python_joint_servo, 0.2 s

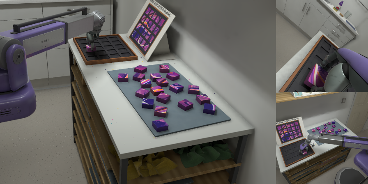R joints -41 84 223 29 -58 -52, 580 570 61, 0 0 -100, 11 99 0, 44, tips 15 14 122, 24 73 123, 6 73 123, -8 28 65, -16 31 56. Torso joints 695. Base. Camera -4 -1182 827, 40 77 -50, 90 -43 5
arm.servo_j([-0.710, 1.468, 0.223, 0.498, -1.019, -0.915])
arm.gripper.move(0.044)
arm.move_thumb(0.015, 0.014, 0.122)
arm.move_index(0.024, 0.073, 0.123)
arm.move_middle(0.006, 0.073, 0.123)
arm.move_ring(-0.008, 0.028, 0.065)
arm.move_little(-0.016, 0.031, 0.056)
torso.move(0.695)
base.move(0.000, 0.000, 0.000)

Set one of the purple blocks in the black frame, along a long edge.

arm.servo_j([-0.711, 1.452, 0.224, 0.505, -1.010, -0.930])
arm.gripper.move(0.030)
arm.move_thumb(0.016, 0.039, 0.116)
arm.move_index(0.023, 0.058, 0.120)
arm.move_middle(0.005, 0.060, 0.119)
arm.move_ring(-0.008, 0.028, 0.063)
arm.move_little(-0.016, 0.031, 0.057)
